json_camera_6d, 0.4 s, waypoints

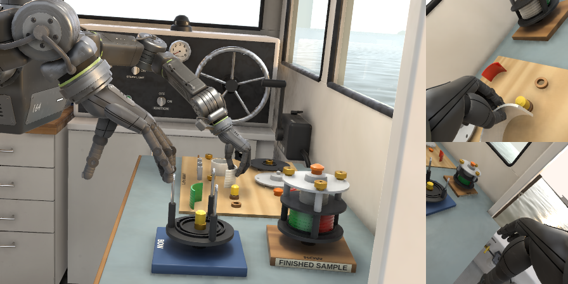R -111 39 671, -7 97 23, 97 1 24, 81, tips 13 -10 103, 18 89 104, 3 90 105, -11 90 102, -24 88 86. L 62 81 1403, -7 97 23, -96 -12 24, 0, tips 12 -33 104, 20 -44 105, 5 -45 105, -8 -34 51, -17 -33 46. Base. Camera 467, 7 -97 -23
{"right": {"position": [-0.111, 0.039, 0.671], "rotation": [-0.226, -0.242, 0.944, 0.972, 0.013, 0.236], "gripper": 0.081, "thumb": [0.013, -0.010, 0.103], "index": [0.018, 0.089, 0.104], "middle": [0.003, 0.090, 0.105], "ring": [-0.011, 0.090, 0.102], "little": [-0.024, 0.088, 0.086]}, "left": {"position": [0.062, 0.081, 1.403], "rotation": [-0.259, 0.204, -0.944, -0.963, -0.123, 0.238], "gripper": 0.000, "thumb": [0.012, -0.033, 0.104], "index": [0.020, -0.044, 0.105], "middle": [0.005, -0.045, 0.105], "ring": [-0.008, -0.034, 0.051], "little": [-0.017, -0.033, 0.046]}, "base": [0.000, 0.000, 0.000]}

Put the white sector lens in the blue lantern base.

{"right": {"position": [-0.110, 0.039, 0.670], "rotation": [-0.225, -0.243, 0.944, 0.972, 0.013, 0.236], "gripper": 0.081, "thumb": [0.013, -0.010, 0.103], "index": [0.018, 0.089, 0.104], "middle": [0.003, 0.090, 0.105], "ring": [-0.011, 0.090, 0.102], "little": [-0.024, 0.088, 0.086]}, "left": {"position": [0.091, 0.024, 1.304], "rotation": [-0.262, 0.203, -0.943, -0.963, -0.124, 0.241], "gripper": 0.000, "thumb": [0.013, -0.043, 0.100], "index": [0.019, -0.039, 0.103], "middle": [0.004, -0.041, 0.103], "ring": [-0.009, -0.035, 0.048], "little": [-0.017, -0.034, 0.043]}, "base": [0.000, 0.000, 0.000]}
